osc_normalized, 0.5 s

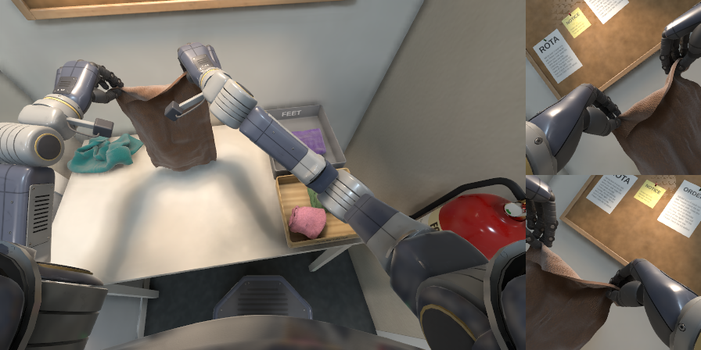R 608 186 1184, 63 38 -68, 58 35 73, 0, tips 16 43 125, 21 57 126, 4 52 127, -13 47 121, -27 49 110. L 551 352 1185, 73 -4 -68, -68 3 -73, 1, tips 14 -36 125, 22 -53 126, 4 -52 127, -13 -47 122, -27 -48 109. Base. Head 0 58. Camera 102 2 1507, 53 0 -85, 0 -100 0

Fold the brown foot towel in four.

[0.315, 0.092, 0.026, 0.060, -0.093, 0.020, 1.00, 0.000, 0.000, 0.000, 0.000, 0.000, 0.000, 0.000, 0.000, 0.000, 0.000, 0.000, 0.000, 0.000, 0.000, 0.000, 0.283, 0.106, 0.029, -0.001, -0.114, 0.043, 1.00, 0.000, 0.000, 0.000, 0.000, 0.000, 0.000, 0.000, 0.000, 0.000, 0.000, 0.000, 0.000, 0.000, 0.000, 0.000, 0.000, 0.000, 0.000, 0.000, 0.000]
